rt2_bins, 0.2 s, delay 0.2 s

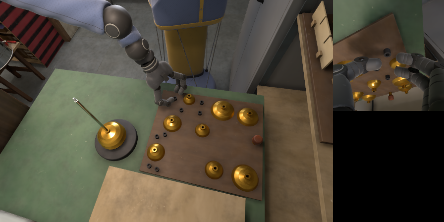R 628 -112 977, 19 42 -89, -72 68 16, 25, tips 0 -25 159, 15 23 160, -15 23 160. Base. Camera 1039 -103 1624, -47 -7 -88, 5 99 -10

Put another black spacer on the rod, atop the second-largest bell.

0 128 128 128 128 128 128 212 128 128 128 128 128 128 128 128 128 128 128 128
